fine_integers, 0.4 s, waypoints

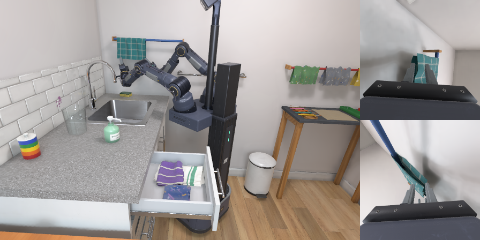R 642 23 1235, 81 11 57, 52 -56 -64, 26. L 798 171 1232, 64 -24 73, -52 56 64, 26. Base. Camera -816 1123 1451, 63 -67 -39, -72 -69 3
64198,2300,123476,-10706,4284,-19193,2631,79781,17139,123185,5518,5514,8210,2608,0,0,0

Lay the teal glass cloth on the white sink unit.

67480,2668,125774,-10711,4288,-19197,2631,82356,16172,126060,5523,5534,8212,2608,-2,2,0
